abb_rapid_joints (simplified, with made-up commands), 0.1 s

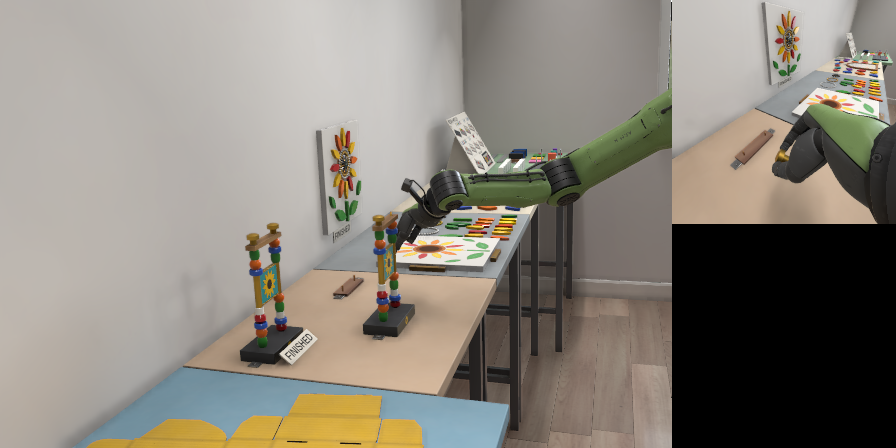R joints 19 53 71 -89 126, 447 -698 123, 39 -40 -83, -68 -73 3, 10, tips 16 29 124, 16 63 125, 7 44 63, -10 42 56. Torso joints 698. Base. Camera 1554 459 554, -62 -76 -22, -77 64 -6
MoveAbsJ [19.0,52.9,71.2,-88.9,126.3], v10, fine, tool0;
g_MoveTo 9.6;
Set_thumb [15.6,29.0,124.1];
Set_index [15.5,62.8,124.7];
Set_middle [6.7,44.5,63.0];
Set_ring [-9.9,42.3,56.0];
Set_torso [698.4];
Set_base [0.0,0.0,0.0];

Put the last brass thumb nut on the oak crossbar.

MoveAbsJ [13.0,55.0,76.8,-81.7,131.8], v300, fine, tool0;
g_MoveTo 0.0;
Set_thumb [17.0,41.0,121.1];
Set_index [17.1,52.3,121.4];
Set_ring [-9.9,42.4,55.9];
